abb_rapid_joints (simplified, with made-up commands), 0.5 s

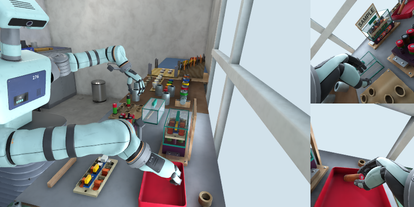R joints 84 52 -60 61 -124 54 -133, 765 -224 53, 18 47 -87, 94 -35 0, 14, tips 13 25 104, 20 52 105, 5 52 105. L joints 92 74 -59 119 98 -98 98, 540 194 135, 0 0 -100, -100 0 0, 26, tips 12 -20 105, 20 -58 106, 5 -59 105. Torso joints 161. Base. Camera 784 -607 426, -16 91 -38, 98 19 5
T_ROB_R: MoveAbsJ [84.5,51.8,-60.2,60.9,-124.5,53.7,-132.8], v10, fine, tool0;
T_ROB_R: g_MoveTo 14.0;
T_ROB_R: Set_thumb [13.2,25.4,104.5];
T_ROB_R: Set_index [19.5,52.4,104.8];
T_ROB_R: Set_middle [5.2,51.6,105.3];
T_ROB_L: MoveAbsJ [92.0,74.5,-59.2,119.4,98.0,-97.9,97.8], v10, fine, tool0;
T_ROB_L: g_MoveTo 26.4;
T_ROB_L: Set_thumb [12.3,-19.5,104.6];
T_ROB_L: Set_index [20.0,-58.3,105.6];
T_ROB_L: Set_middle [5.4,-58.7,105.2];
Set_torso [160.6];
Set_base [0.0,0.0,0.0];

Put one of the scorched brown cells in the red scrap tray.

T_ROB_R: MoveAbsJ [80.7,52.9,-59.7,61.5,-123.6,50.4,-133.2], v80, fine, tool0;
T_ROB_R: g_MoveTo 0.0;
T_ROB_R: Set_thumb [14.1,32.4,102.5];
T_ROB_R: Set_index [18.5,47.4,103.2];
T_ROB_R: Set_middle [5.2,49.2,104.3];
T_ROB_L: g_MoveTo 26.3;
T_ROB_L: Set_thumb [12.5,-19.6,104.6];
T_ROB_L: Set_index [20.7,-59.1,105.5];
T_ROB_L: Set_middle [4.7,-59.2,105.2];
